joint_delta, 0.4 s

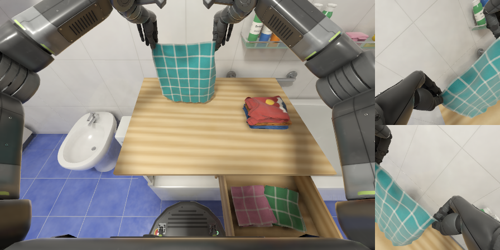R joints 97 25 -70 71 61 -73 33, 670 -114 1129, 16 4 -99, 97 20 17, 0, tips 14 40 125, 22 49 125, 4 47 125, -13 47 122, -28 49 109. L joints 103 28 -80 72 68 -68 36, 668 129 1129, 16 -3 -99, -97 18 -16, 0, tips 14 -39 125, 21 -51 126, 4 -47 126, -13 -47 122, -28 -49 110. Torso joints 282. Base. Head 0 50. Camera 95 0 1365, 60 0 -80, 0 -100 0

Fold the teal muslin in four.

R503449501383512527436500t502516495i498493497m501497498r500500500l500500500 L494449495385522525435500t502485495i499510496m501504498r500500500l500500500 T504 B500500500
